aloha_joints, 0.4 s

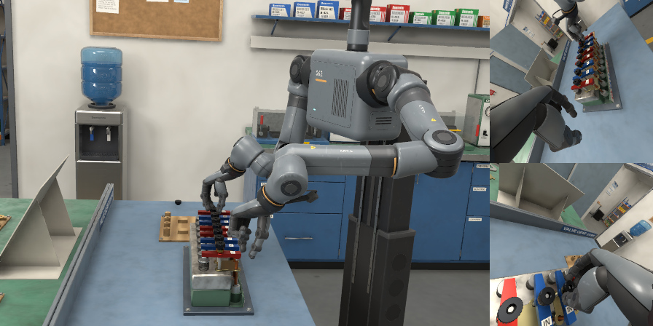R joints 5 8 -45 104 -28 -114 103, 434 -122 178, 0 0 -100, 39 -92 0, 20, tips 15 28 124, 25 65 125, 6 65 124, -13 42 57. L joints 15 65 -24 103 90 -58 -60, 538 300 217, 17 4 -98, -25 97 0, 13, tips 16 -26 123, 25 -67 125, 6 -43 74, -13 -40 67. Torso joints 891. Base. Camera 1129 1417 719, -44 -87 -23, -89 45 5
[0.264, 1.127, -0.424, 1.800, 1.571, -1.010, -1.049, 0.13, 0.016, -0.026, 0.123, 0.025, -0.067, 0.125, 0.006, -0.043, 0.074, -0.013, -0.040, 0.067, 0.079, 0.138, -0.779, 1.818, -0.485, -1.995, 1.801, 0.21, 0.015, 0.028, 0.124, 0.025, 0.065, 0.125, 0.006, 0.065, 0.124, -0.013, 0.042, 0.057, 0.891, 0.000, 0.000, 0.000]

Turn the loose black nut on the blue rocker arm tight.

[0.265, 1.127, -0.424, 1.801, 1.570, -1.010, -1.047, 0.13, 0.016, -0.026, 0.123, 0.025, -0.067, 0.125, 0.006, -0.043, 0.074, -0.013, -0.040, 0.066, 0.022, 0.438, -0.866, 2.054, -0.351, -1.655, 1.429, 0.25, 0.015, 0.027, 0.124, 0.025, 0.067, 0.125, 0.006, 0.067, 0.124, -0.013, 0.041, 0.058, 0.891, 0.000, 0.000, 0.000]
